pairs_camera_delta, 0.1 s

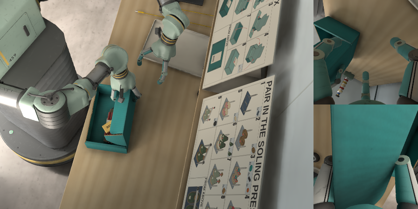R -105 -29 1550, 15 54 83, -85 -35 38, 32, tips 0 -23 147, 23 14 145, -20 10 144. L -6 -139 1588, -31 62 72, 65 -42 64, 111, tips 0 64 147, 54 -31 147, -55 -32 147. Base. Camera 1593, 4 -35 -94

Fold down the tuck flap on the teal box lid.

R: position x=-6 y=+1 z=+2 rotation rx=+0.9 ry=-2.2 rz=-3.2 grip=+10 thumb thumb_x=+0 thumb_y=-9 thumb_z=-1 index index_x=+8 index_y=+4 index_z=+1 middle middle_x=-10 middle_y=+6 middle_z=+1 | L: position x=+0 y=+0 z=+0 grip=-1 thumb thumb_x=+0 thumb_y=+0 thumb_z=+0 index index_x=+0 index_y=+0 index_z=+0 middle middle_x=+0 middle_y=+0 middle_z=+1 | base forward=+0 left=+0 turn_left=+0.0
